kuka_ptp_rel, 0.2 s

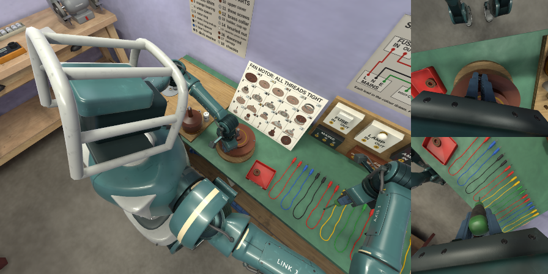R joints 118 83 -111 92 -86 97 -54, 401 -508 272, 0 0 -100, 89 -46 0, 29. L joints 85 6 -108 97 -97 73 -109, 363 -43 91, 0 0 -100, 38 93 0, 8. Torso joints 448. Base. Camera -10 -288 928, 36 37 -85, 67 -74 -3

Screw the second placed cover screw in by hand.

R: GRIP(0.4)
L: PTP_REL {A1 0.65, A2 -0.20, A3 -0.68, A4 -0.22, A5 0.92, A6 -0.67, A7 -24.26}
L: GRIP(5.0)
